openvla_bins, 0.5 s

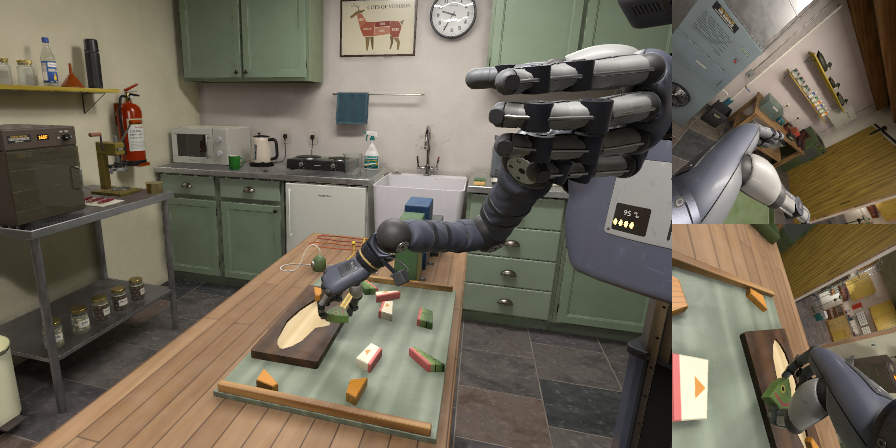R 1 198 1012, -12 82 56, -96 5 -28, 28, tips 15 17 124, 15 75 125, 7 45 63, -10 43 56, -22 42 51. L 105 -91 299, -99 -3 13, 13 -36 92, 96, tips 15 12 123, 21 -106 124, 4 -106 125, -13 -107 122, -28 -104 102. Base. Camera 1358, 1 -97 -26

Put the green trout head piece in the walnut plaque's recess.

93 131 117 128 56 109 34 128 128 128 128 128 128 128 128 128 128 128 128 128 128 128 128 128 128 128 128 128 255 128 128 128 128 128 128 128 128 128 128 128 128 128 128 128 128 128 128
